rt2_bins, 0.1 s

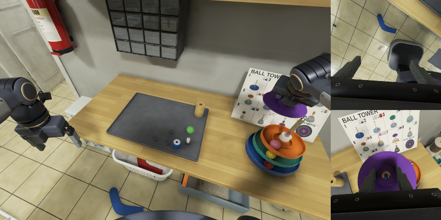R 452 -433 346, 49 -45 -75, -67 -74 0, 43. L 327 353 250, 0 0 -100, 9 -100 0, 110. Base. Head 0 45. Camera 53 -1 691, 71 0 -71, 0 -100 0

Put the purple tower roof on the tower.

0 124 110 122 128 129 123 179 128 128 128 128 128 128 0 128 128 128 128 128
